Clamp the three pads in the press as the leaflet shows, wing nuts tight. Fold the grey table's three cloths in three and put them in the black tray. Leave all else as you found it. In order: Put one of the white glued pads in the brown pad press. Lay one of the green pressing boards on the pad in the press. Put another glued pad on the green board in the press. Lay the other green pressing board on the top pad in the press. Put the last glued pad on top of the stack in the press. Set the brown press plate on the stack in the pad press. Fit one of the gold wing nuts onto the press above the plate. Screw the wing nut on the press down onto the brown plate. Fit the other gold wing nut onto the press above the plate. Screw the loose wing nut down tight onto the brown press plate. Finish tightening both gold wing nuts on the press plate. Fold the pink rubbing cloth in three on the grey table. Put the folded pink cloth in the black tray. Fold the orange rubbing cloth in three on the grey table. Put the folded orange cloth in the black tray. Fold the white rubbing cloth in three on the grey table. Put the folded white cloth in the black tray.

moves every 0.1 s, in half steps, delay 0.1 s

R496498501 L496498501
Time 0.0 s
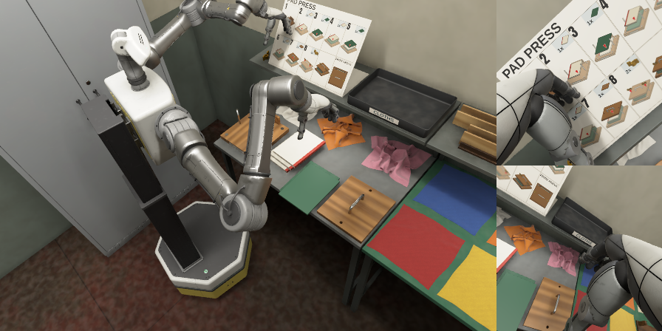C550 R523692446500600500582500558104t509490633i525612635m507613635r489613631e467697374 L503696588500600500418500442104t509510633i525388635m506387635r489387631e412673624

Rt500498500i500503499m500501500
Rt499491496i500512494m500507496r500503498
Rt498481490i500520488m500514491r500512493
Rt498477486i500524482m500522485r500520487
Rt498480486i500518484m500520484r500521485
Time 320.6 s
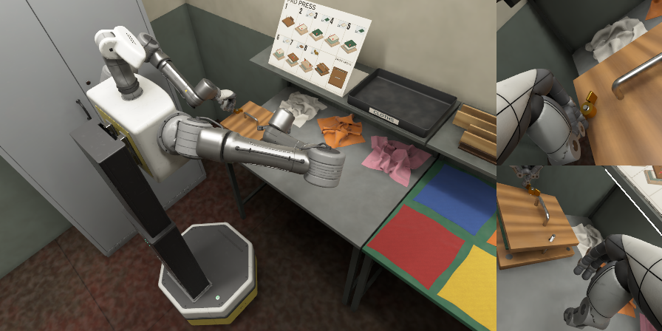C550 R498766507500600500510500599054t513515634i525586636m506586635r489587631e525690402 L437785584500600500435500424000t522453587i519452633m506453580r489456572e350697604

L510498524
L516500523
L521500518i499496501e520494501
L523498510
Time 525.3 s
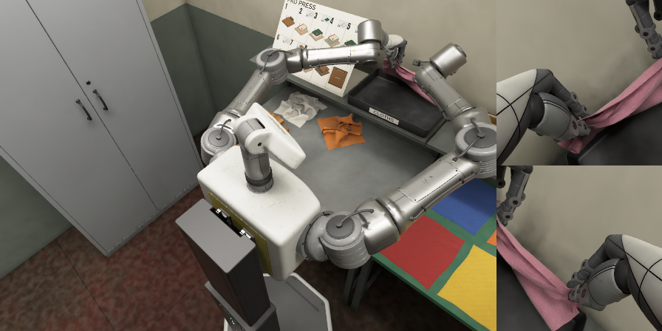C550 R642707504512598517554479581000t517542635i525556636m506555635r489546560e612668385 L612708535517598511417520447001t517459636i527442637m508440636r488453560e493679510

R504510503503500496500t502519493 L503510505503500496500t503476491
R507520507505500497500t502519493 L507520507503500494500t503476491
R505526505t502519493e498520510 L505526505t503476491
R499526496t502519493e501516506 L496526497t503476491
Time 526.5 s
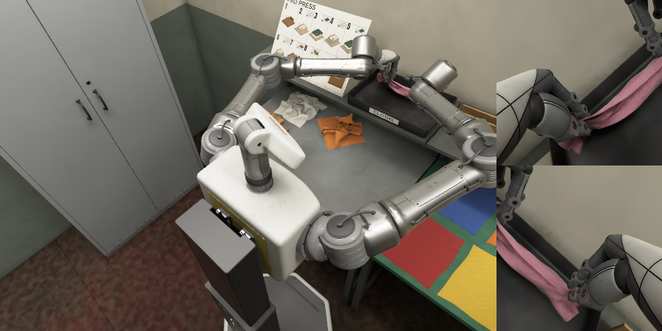C550 R635720497509599512555485582000t517542635i525556636m506555635r489546560e616671379 L604720528512599507417515447001t517459636i527442637m507440636r488453560e487685514

R472518473491500507500t502519493 L472518473495500507500t503476491e493498503
R476518476493500507500t502519493 L474518475495500507500t503476491
R477520478493500505500t502519493 L475518478497502508500t503476491
R477520478493500505500t502519493 L479520478496502510500t503476491
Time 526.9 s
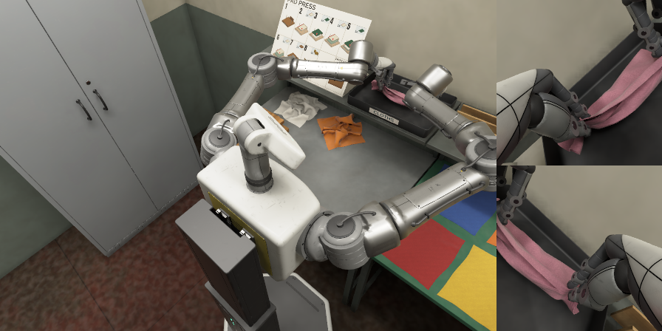C550 R630724492505600507556491583000t517542635i525556636m506555635r489546560e617671376 L599724523507600504416508446001t517459636i527442637m507440636r488453560e484685515

R481520481493500505500t502519493 L481520481495500507500t503476491
R483518483493500503500t502519493 L483518483495500507500t503476491
R486516486493500503500t502519493 L484516485497500506500t503476491
R486512487495500503500t502519493 L488512488497500506500t503476491
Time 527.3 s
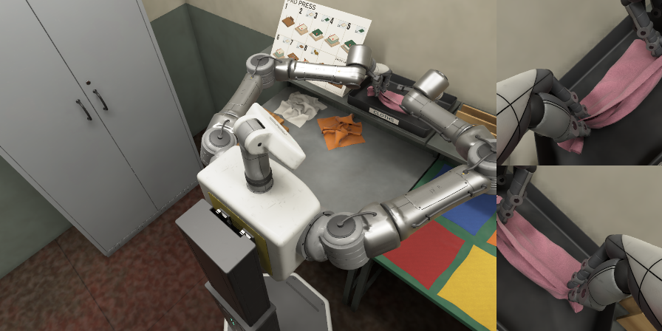C550 R626728488503600503556496583000t517542635i525556636m506555635r489546560e617672376 L595729519502600501415503447001t517459636i527442637m507440636r488453560e483686516

R490510488495500503500t502519493 L489510490t503476491
R491508490t502519493e497496506 L491508492t503476491
Rt502519493e497498508 L493504495500500502500t503476491
Rt502519493 Lt503476491
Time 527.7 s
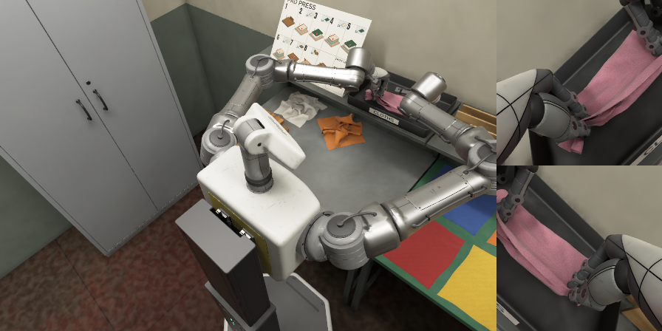C550 R624731487501600500556499583000t517542635i525556636m506555635r489546560e617671375 L594731518500600500415500447001t517459636i527443636m507441636r488453560e482687516

Rt502519493 Lt503476491
Rt502520493 Lt503476491
R498500498t502518493i498490496m500493496r500500501 Lt503478492i497510496m499510495r500501500
R498502498t500505497i500501500m501504499r500499504 L498502498t501492496i499499499m499499498r501502504
R498506498t498488499i501516500m501516500r500499507 L498506498t498511498i500485500m499486499r501503507
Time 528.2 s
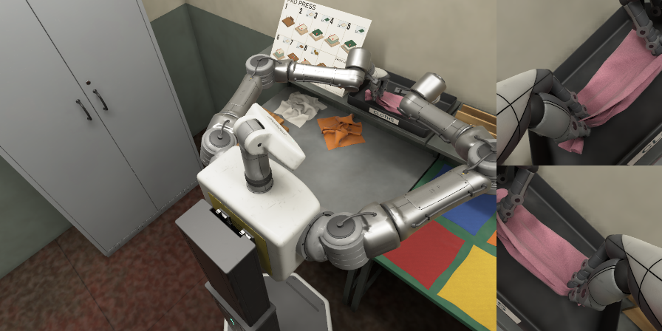C550 R624731487501600500556500583000t517542635i526556636m507556635r489546561e617672375 L593731518500600500416500446002t517459636i526443636m508441636r489453560e482687516

R498506498t497479500i501523500m500520500r500500508 L498506500t497520499i500481500m499480500r500501506
R498506500t496477500i500523498m500520500r500499506 L498504500t496523499i499479499m500481500r500501506
R498502500t498487500i498516498m500513500r500498505 Lt498513499i499482498m500490500r500501505
Rt499496499i498510498m500508500 L500502498t499504500i498487498
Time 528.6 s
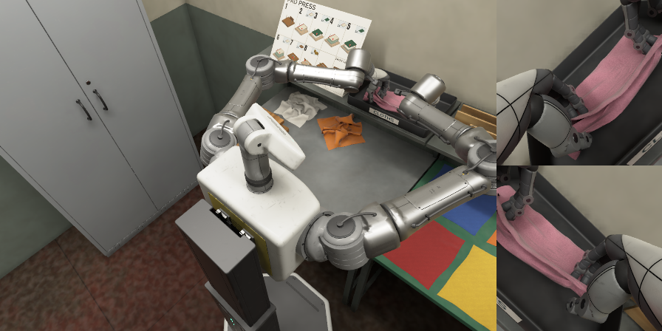C550 R624732487501600500556500583040t514522634i526578635m507577635r489545569e617672375 L593732518500600500416500447040t514478634i526423635m507421635r489456569e482687516

R500500500i499505500m500505501 L500502500t500499500i499492499m500498500
Rt500501500i500499501m499504501
Ri501496501 Lt500499500i500500501m500498501
L500500498t500496500i501499501m500500501
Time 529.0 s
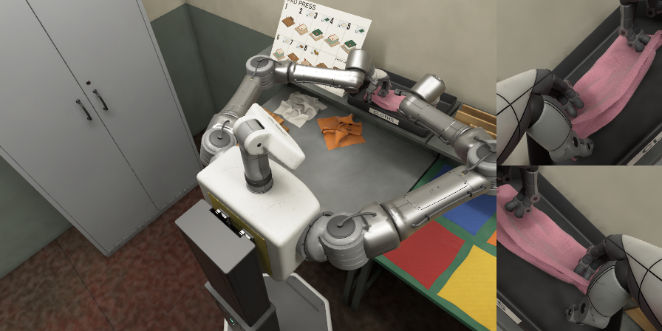C550 R624732487501600500556499583047t514521634i525585635m507582635r489543572e617673376 L593732518500600500416500446047t514479634i524413634m507419634r489457571e482687516

R500500498 Lt501489499i501504501m500503500r500500498
Rm500501501 Lt501483497i500508500m500506499r500500497
R500500500 L500502500t501486497i500508500m500506499r500500497
R500500500i500499500m501500501 Lt500494499r500500497
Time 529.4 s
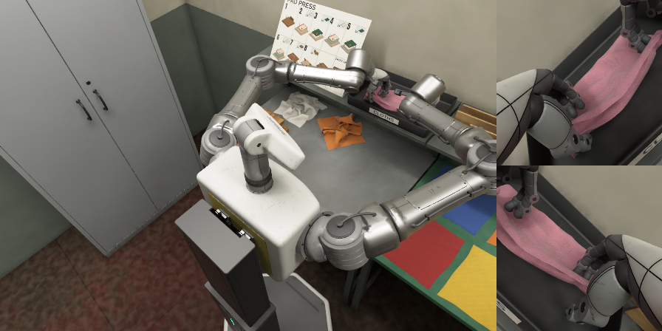C550 R624732487501600500556499583045t514521634i526581635m506582635r489543572e617673376 L594732518500600500416500446029t516466632i525418635m507424634r489457569e483687516

Lt499501501m500502500r500500497
L498500498t499504501r500500497
Lt499504501m500500501r500499497
R498496500 L498498498t499503501
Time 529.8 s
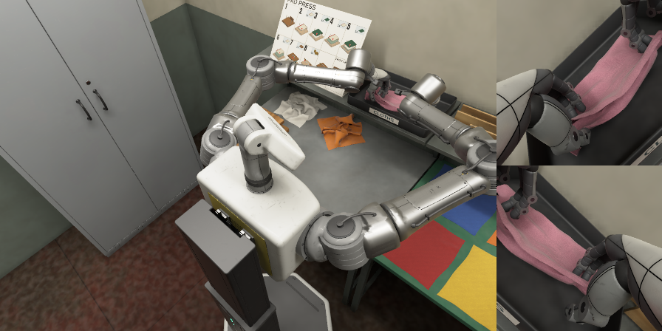C550 R625732487501600500556499583044t514521634i526580635m507581635r489543572e617673376 L594732518500600500416500446026t516466633i525421635m507427634r489457565e483687516

R498492500 L498492498t499503501i500500501r500499500
R498486498 L496486497r500500502
R497476495 L497476495r500500503
R493466493m500499499 L495466493t499505501i501504500m500498501r500501506
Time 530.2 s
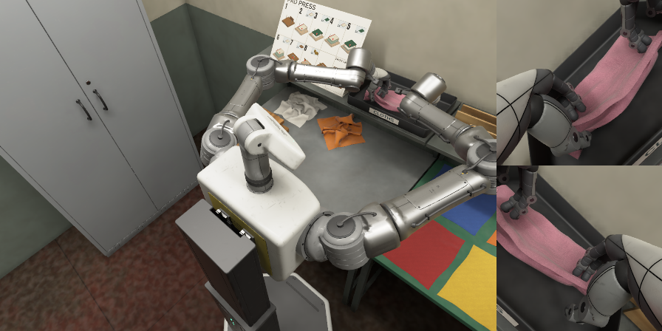C550 R625731487501600500556500583044t514521634i526580635m507582636r489543572e617671375 L594731518500600500416500446029t515469634i525421636m507426635r489456565e483686516

R489458492 L491458490t499508501i501500500m500495501r500501506
R488454490 L488452490t498509500i500498499m500493500
R486448487 L486448489i500496500m500495500
R486446486e495468495 L486446487i500498500e498468498
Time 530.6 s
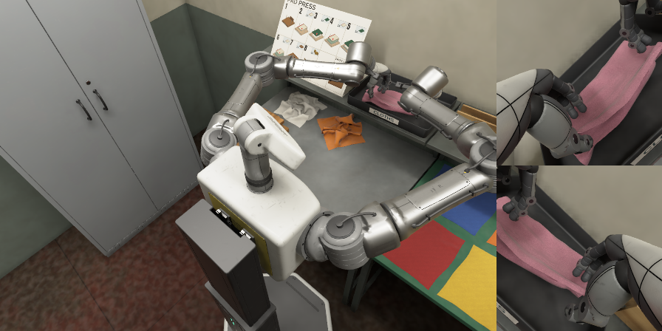C550 R623722486501600500556499583044t514521634i526580635m507581635r489543572e617667374 L592722517500600500416500446040t514477634i526421635m507421635r489457572e482681516

R486450486 L486450486
R488460488 L488460488
R491480492 L491480492
R496492497
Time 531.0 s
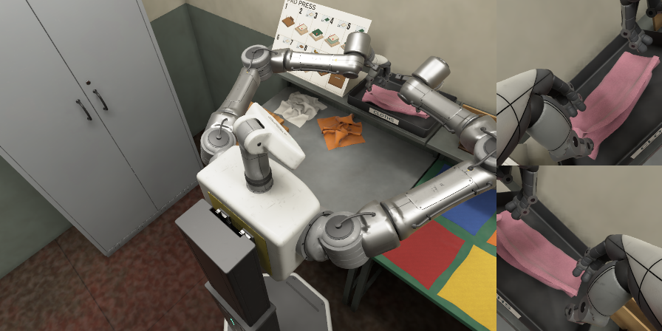C550 R621713483501600500556499583044t514521634i526580635m507581635r489543572e616662372 L590714514500600500416500446043t514479634i526419636m507419636r489457572e480677516

hold
L500498498
hold
hold
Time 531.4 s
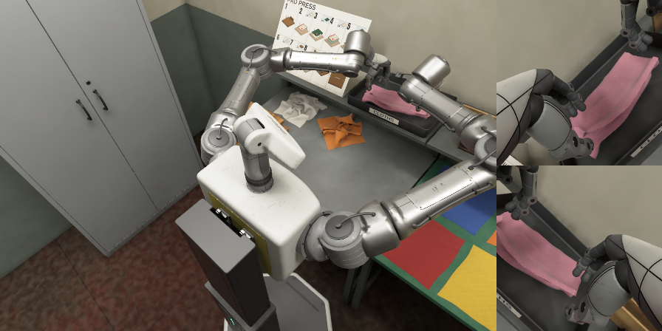C550 R621713483501600500556500583044t514521634i526580635m507581635r489543572e616661372 L590713515500600500416500446043t514479634i526419636m507419636r489457572e480676516

L496496497
R496498499
hold
L498498498
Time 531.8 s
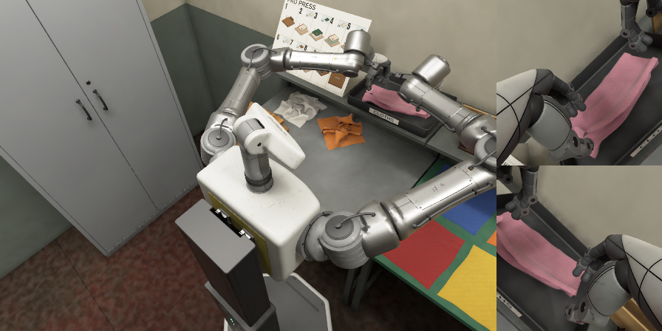C550 R620713483501600500556500583044t514521634i526580635m507581635r489543572e616661372 L590713514500600500416500447043t514479634i526419636m507419636r489457572e480676516

hold
R500498498 L498498498t500499500i500502500m500501500
R513508508t501504500i500496500m500496500 L509504518495502505500t501495500i500505500m500505500
R530524525 L521514542489504514500t501492500i500508500m500508500
R541542535t501504500i500496500m500496500 L526524551488504520500t502490500i500506500m500510500
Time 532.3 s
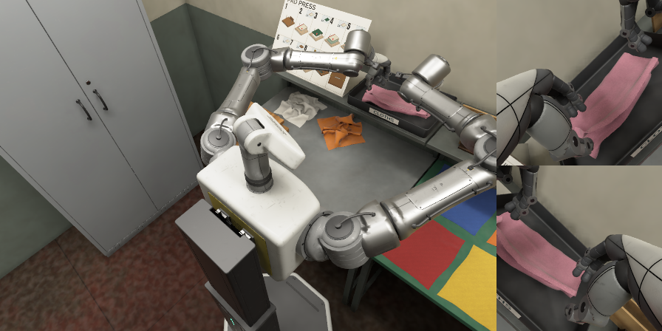C550 R622714485501600500556500583040t514523634i526578635m507579635r489543572e616663374 L591714517497600498415496447037t514476634i526423636m507422636r489457572e484676514

R542550538t500501500i499500500m499500500 L523532546488504520500t501497500i500506500m500505500
R532548528t500506499i499497500m500498500r500501498 L512542535494504513500t500497500i500505500m500504500
R517542517t500501500i500498500r500501500 L502548523t499500500i500502500
R507534507t500503500i500499500e497526518 L494546511500500500500t500494499i499503499m500504499r500500498
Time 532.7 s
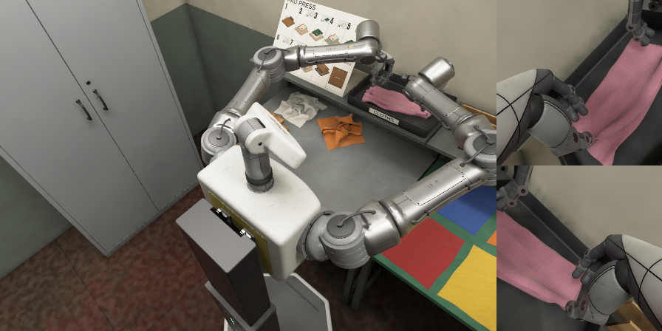C550 R630723492500600499556501583035t515526634i525576635m507577635r489543571e615669380 L595720525485598491415482451024t515470634i526430636m507430636r489457572e491678511

R500528502t500498500m500500501r500500501e498520514 L491536505t500499500i500501500m500501500r500500499
R500524498t500501500i500499500m500499500e498516510 L492524499t500499500i500502500m500501500
R500522498t500499500i501500500 L492516497t500494498i500504499m500504498r500500499
R500516498m500499500 L495508495t500500501i500499500m500499500r500500501
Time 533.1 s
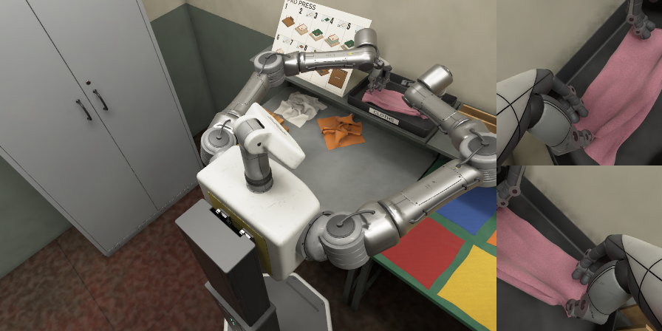C550 R631730493501600500556500583031t515527634i525574635m507575635r489544572e615673381 L594729527485598490415482451019t516467634i526432635m507432635r489457571e490683512

R498510498 Li500498500e507500497
R496504497 Lt499503501
hold
hold
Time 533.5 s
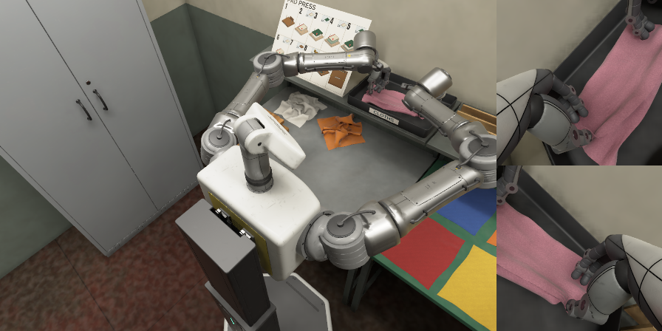C550 R631732493501600500556499583032t515527634i526575635m507574635r489544572e615674381 L594730527485598491415482451020t516467634i525431635m507431635r489457571e490683512

Rt500499501m500501500
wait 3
Rm500501501 L498500500
hold
hold
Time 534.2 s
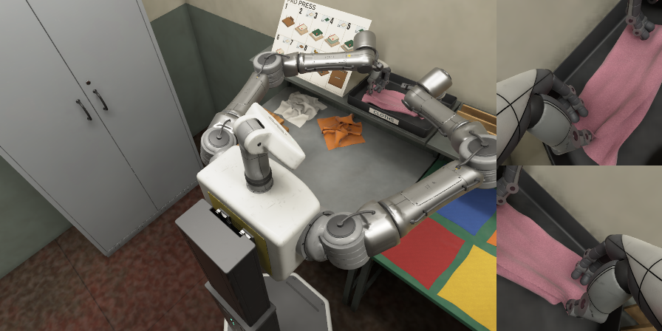C550 R631732493501600500556499583031t515527634i526575635m507574635r489544572e615674381 L594730527485598490415482451020t516467634i525431635m507431635r489457571e490683512

hold
R497502495t499496500i500502500m499504501 L487498492
R495502493t499492500i500506501m499508501 L478498488
R493502491t498487499i500509500m500513500 L472496485
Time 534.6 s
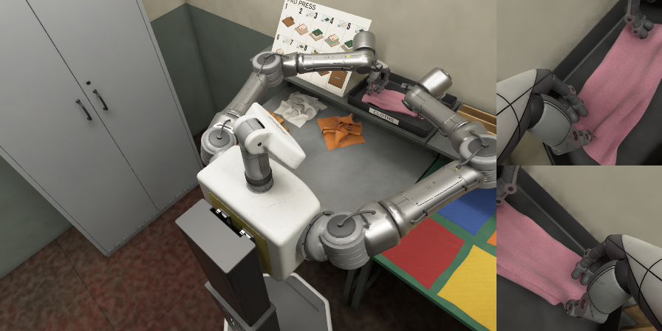C550 R631732493501600500556499583037t514524634i526577635m506576635r489544572e615673381 L592730526485598491415482451020t516467634i525431635m507431635r489457571e488683513

R493500491t498487499i500509500m500515500 L474494485
R493500491t499494500i499507500m500513500 L476496486
R495500491t500500501i499503500 L477498490
R495500491t500503500 L479500490
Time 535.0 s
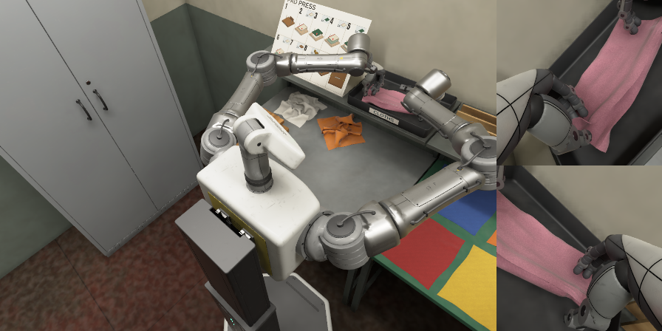C550 R630732491501600500556499583059t512513634i525587636m506591635r489544572e616673380 L587729523485598491415482450020t516467634i525431635m507431635r489457571e483683515

Ri500499500 L482502489
R497500495m501499501 L487504492
Rm501498501 L491506494
Rm501496501 L495504495
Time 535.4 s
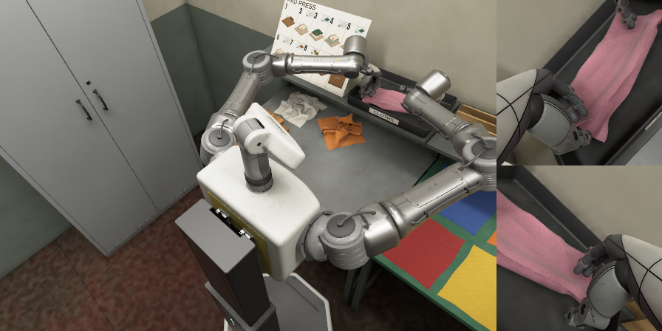C550 R630732491501600500556499583057t513516634i525586636m507592635r489544572e616673379 L584730522485598491415482451020t516467634i525431635m507431635r489457571e480683516

Rm500496500
Rm500495500
R496502497m500495500
hold
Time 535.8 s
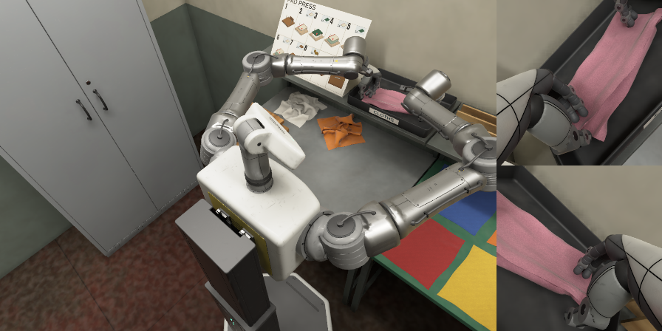C550 R630732491501600500556499583055t513516634i525586636m507588635r489544572e616673379 L584731522485598490415482451020t516467634i525431635m507431635r489457571e480684516

R496500497m500497500
R496492497 L500488498
R497482495m499498500 L502476498
R493464493 L505460497e515476492
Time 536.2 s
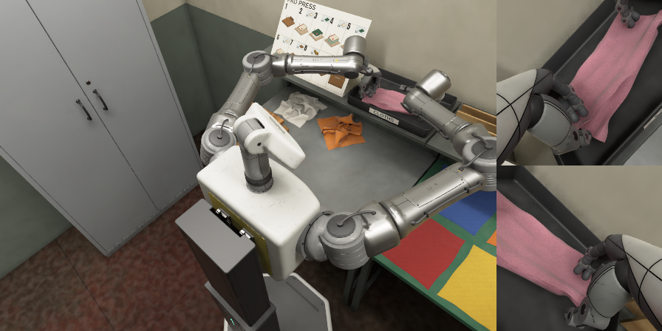C550 R629731491501600500556500583053t513516634i525586636m507584635r489544572e616673379 L585729522485598490415482451020t516467634i525431635m507431635r489457571e481683516

R491448492m500501500 L507450493
R489434490 L508440491
R490434488 L506442491
R491456490 L503462492
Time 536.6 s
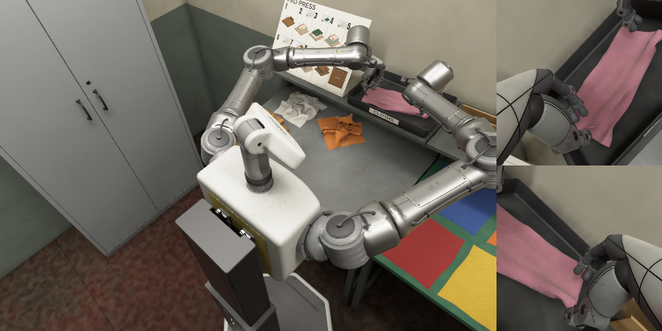C550 R628719489501600500556499583053t513516634i525586636m507585635r489544572e616667377 L586718521485598490415482451020t516467634i525431635m507431635r489457571e483676515

R494484497
hold
R500498500 L498500500
hold
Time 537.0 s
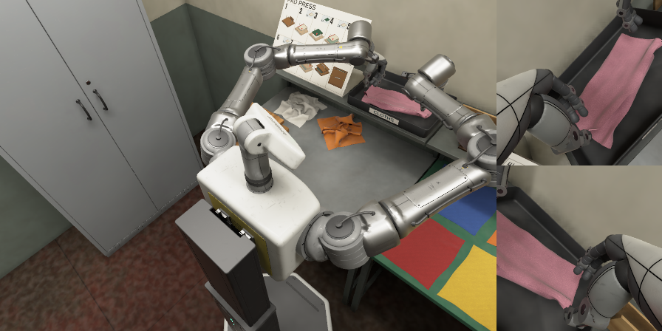C550 R627717489501600500556500583054t513516634i525586636m507585635r489544572e615666377 L587717521485598490415482451020t516467634i525431635m507431635r489457571e483675514

hold
hold
L496498497
hold
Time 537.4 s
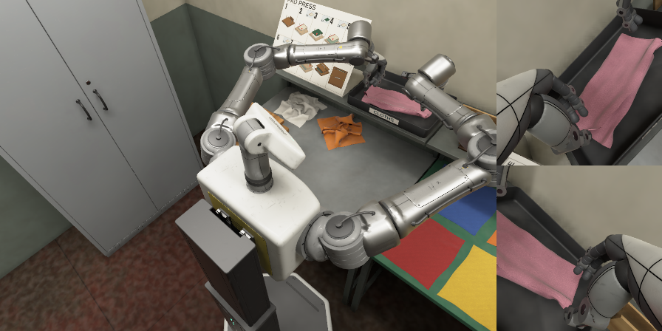C550 R627717489501600500556500583054t513516634i525586636m507585635r489544572e615665377 L586716520485598491415482451020t516467634i525431635m507431635r489457571e483675515

hold
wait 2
R481492481t501503500i500496500m500496500 L483490481505498495500t499504500i500497500m500496500
R466484462502500498500t501507500i500493500m500493500e507486471 L468482462508496489500t499506500i500495500m500495500
R452476445t502510500i500490500m500490500e510480455 L450478447509496485500t499505500
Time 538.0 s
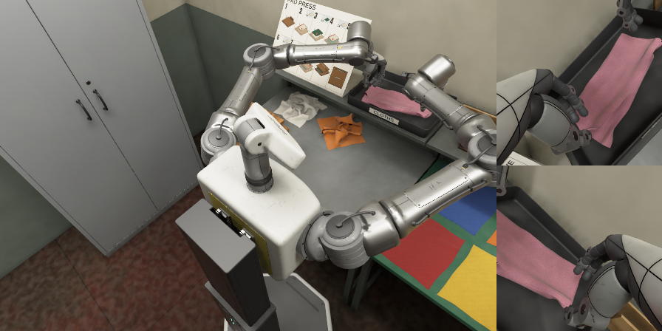C550 R626717487501600500556500583050t513517634i525584636m507583635r489544572e616664373 L585716519487599492415485449024t515469634i525430635m507429635r489457571e479675516

R444476436504498499500t501504500i500495500m500495500e511482449 L442480437509496485500m500498500
R439482429502496498500t500503500i500495500m500496500e512488443 L436486432508494487500
R438488425502496498500t500502500m500498500e510488441 L432492432506494489500
R438494421500496500500t500503500e508490441 L430498431503494492500
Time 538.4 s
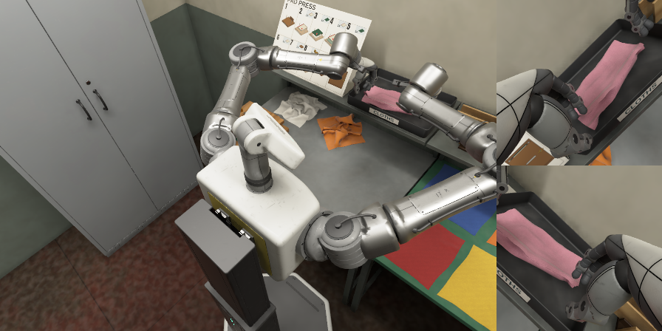C550 R614712474503600503555495584035t514524634i525575636m507575635r489544572e619660360 L573712506498600499416498446030t515473634i526426635m507426635r489457571e466674520

R439500419500496502500t500502500i500498500m500498500e506492442 L430504431503494494500
R439506419500494502500t500507499i500496499m500496499r500500498 L432518432503492496500
R441514419500492500500t500501500i501500500m500501500r500499500 L438536437503490496500
R450538427498492500500i500502500m500501500 L453562454502490498500e495530503
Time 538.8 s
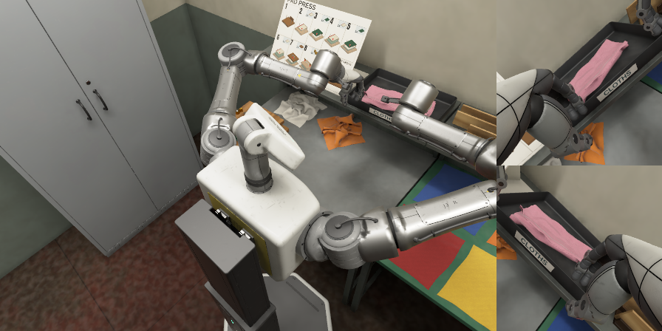C550 R602713457504600505551494586027t515529634i525572635m507572635r489544571e620659347 L560715493504600502419504441030t515473634i526426635m507426635r489457571e458676521

R462562439498492502500r500500501 L471582469500490500500
R477582456498490502500i500501500 L483594479500490502500
R491594470498490502500e513556482 L488598486500488502500
R496598477500492502500e513560486 L494596489500488502500
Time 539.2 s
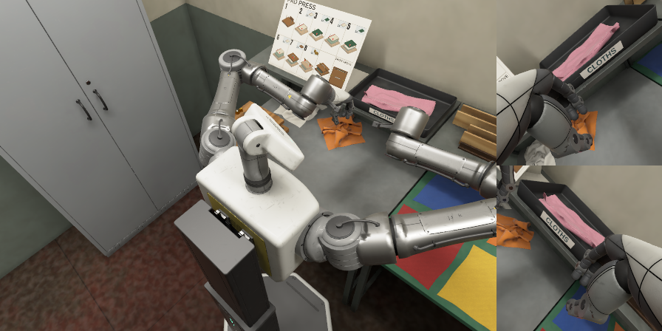C550 R595726446504600505546494589031t515527634i526574635m507574635r489544571e622668340 L554732486504600503424505435031t515473634i526426635m507426635r489457571e460687522

R497598479500492502500e510566491 L495594493500488502500
R503598484500492500500e510568491 L501594496500490502500
R508598489500490500500 L506596503498488500500
R513598494498490502500 L514594511498488500500e516566489
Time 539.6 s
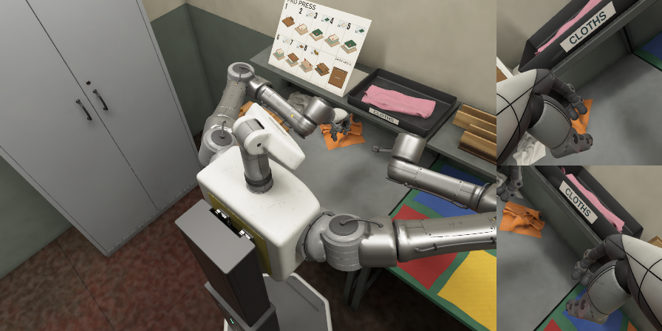C550 R595744443503600504542495591031t515527634i526574635m507574635r489544571e624678339 L554749485503600503429504430031t515473634i526426635m507426635r489457571e463697521

R518596499498490502500 L518592513498488502500e518558487
R522594504498492502500 L520590515498488502500e523554484
R521590506498492502500 L520586515498488502500e521552483
R521582506498492500500 L518576515500488500500e519550483
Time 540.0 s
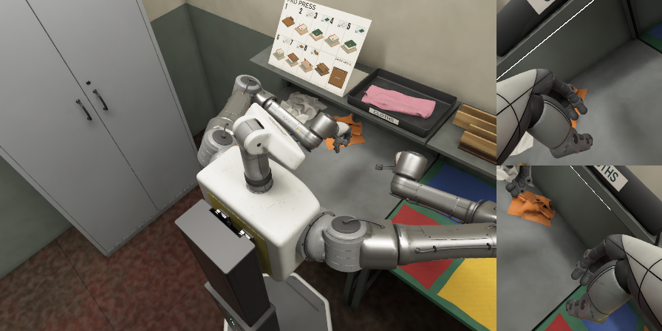C550 R600767443501600502535498594031t515527634i526574635m507574635r489544571e625693339 L558771489501600501436501423031t515473634i526426635m507426635r489457571e467713518

R519574505498492500500 L516568513500490500500e517544485
R517564505500494500500 L514560511498490500500e517538485
R513556504500494500500 L512552510498492500500
R512546504500496500500 L511544508500494500500
